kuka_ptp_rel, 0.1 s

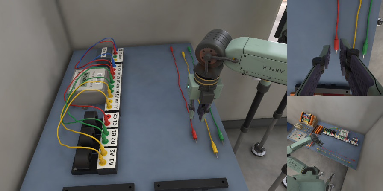R joints -69 109 78 124 66 85 55, 607 -2 103, 1 -9 -100, -93 37 -4, 18. Torso joints 620. Base. Camera 924 365 617, -26 -69 -68, -91 41 -6

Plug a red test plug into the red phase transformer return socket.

PTP_REL {A1 1.37, A2 -0.12, A3 1.79, A4 0.88, A5 2.44, A6 0.04, A7 -1.84}
